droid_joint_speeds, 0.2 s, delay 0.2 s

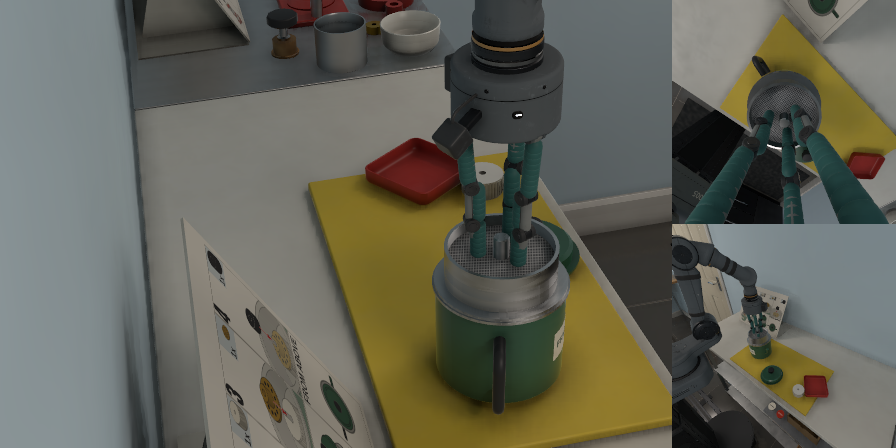R joints -17 23 -1 131 -16 59 61, 440 24 173, 0 0 -100, 99 12 0, 31. Torso joints 803. Base. Camera 513 933 815, 8 -82 -56, -100 -6 -6

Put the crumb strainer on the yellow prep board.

[0.00, 0.00, 0.00, 0.00, 0.00, 0.00, 0.00, 0.95, 0.000, 0.000, 0.000, 0.00]
